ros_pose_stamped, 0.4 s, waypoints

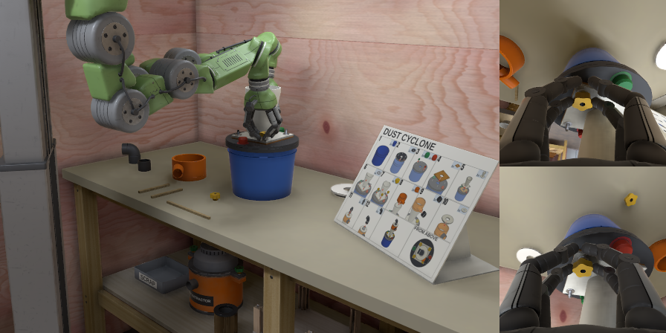R 535 131 208, 12 17 -98, -83 57 0, 3, tips 18 -12 143, 18 6 141, -18 21 146, -18 -21 146. L 575 313 207, -11 -18 -98, 83 -56 0, 7, tips 18 14 144, 18 -9 142, -18 -21 146, -18 21 146. Base. Camera 109 -1577 594, 21 94 -27, 98 -22 0
right_pose: {position: {x: 0.5350, y: 0.1313, z: 0.2077}, orientation: {x: -0.464, y: 0.880, z: 0.048, w: 0.094}}
right_gripper: {position: 0.0027}
right_thumb: {thumb_x: 0.0184, thumb_y: -0.0125, thumb_z: 0.1426}
right_index: {index_x: 0.0184, index_y: 0.0063, index_z: 0.1409}
right_middle: {middle_x: -0.0184, middle_y: 0.0209, middle_z: 0.1461}
right_ring: {ring_x: -0.0184, ring_y: -0.0210, ring_z: 0.1461}
left_pose: {position: {x: 0.5752, y: 0.3126, z: 0.2072}, orientation: {x: 0.879, y: 0.465, z: -0.092, w: 0.051}}
left_gripper: {position: 0.0072}
left_thumb: {thumb_x: 0.0183, thumb_y: 0.0143, thumb_z: 0.1438}
left_index: {index_x: 0.0184, index_y: -0.0090, index_z: 0.1424}
left_middle: {middle_x: -0.0184, middle_y: -0.0211, middle_z: 0.1460}
left_ring: {ring_x: -0.0184, ring_y: 0.0210, ring_z: 0.1462}
base: {forward: 0.0000, left: 0.0000, turn_left: 0.000}

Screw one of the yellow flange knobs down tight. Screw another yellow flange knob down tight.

right_pose: {position: {x: 0.5458, y: 0.1281, z: 0.2078}, orientation: {x: -0.731, y: 0.674, z: 0.079, w: 0.073}}
right_gripper: {position: 0.0452}
right_thumb: {thumb_x: 0.0183, thumb_y: -0.0310, thumb_z: 0.1462}
right_index: {index_x: 0.0184, index_y: 0.0307, index_z: 0.1470}
right_middle: {middle_x: -0.0184, middle_y: 0.0305, middle_z: 0.1466}
right_ring: {ring_x: -0.0184, ring_y: -0.0304, ring_z: 0.1468}
left_pose: {position: {x: 0.5627, y: 0.3158, z: 0.2079}, orientation: {x: 0.661, y: 0.743, z: -0.068, w: 0.080}}
left_gripper: {position: 0.0441}
left_thumb: {thumb_x: 0.0183, thumb_y: 0.0295, thumb_z: 0.1464}
left_index: {index_x: 0.0184, index_y: -0.0301, index_z: 0.1465}
left_middle: {middle_x: -0.0184, middle_y: -0.0305, middle_z: 0.1465}
left_ring: {ring_x: -0.0184, ring_y: 0.0305, ring_z: 0.1469}
base: {forward: 0.0001, left: 0.0000, turn_left: 0.000}
